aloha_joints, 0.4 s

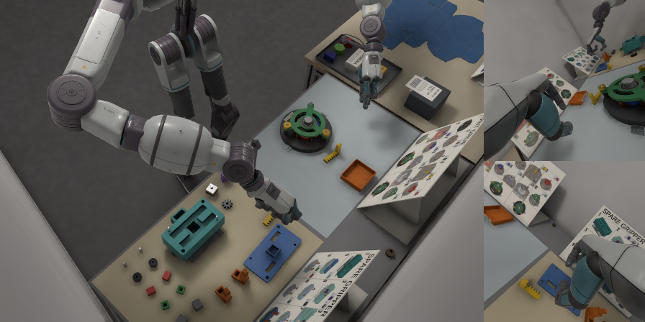R joints 90 59 -95 98 64 -42 31, 743 -291 978, 1 1 -100, 94 34 1, 20, tips 24 30 134, 26 87 135, 8 54 93. L joints 83 74 -103 113 -46 -1 119, 617 261 967, 34 -32 -88, -65 59 -47, 18, tips 22 -31 153, 23 -85 155, 9 -54 92. Torso joints 552. Base. Camera 1150 -829 2249, -40 38 -83, 66 75 3
[1.445, 1.298, -1.797, 1.977, -0.810, -0.015, 2.084, 0.15, 0.022, -0.031, 0.153, 0.023, -0.085, 0.155, 0.009, -0.054, 0.092, 1.564, 1.026, -1.663, 1.709, 1.112, -0.730, 0.534, 0.17, 0.024, 0.030, 0.134, 0.026, 0.087, 0.135, 0.008, 0.054, 0.093, 0.552, 0.000, 0.000, 0.000]

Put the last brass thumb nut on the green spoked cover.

[1.445, 1.298, -1.797, 1.976, -0.810, -0.015, 2.084, 0.16, 0.022, -0.031, 0.153, 0.023, -0.086, 0.155, 0.009, -0.053, 0.092, 1.547, 1.065, -1.632, 1.619, 0.972, -0.820, 0.823, 0.17, 0.024, 0.030, 0.133, 0.025, 0.087, 0.135, 0.008, 0.054, 0.093, 0.552, 0.000, 0.000, 0.000]
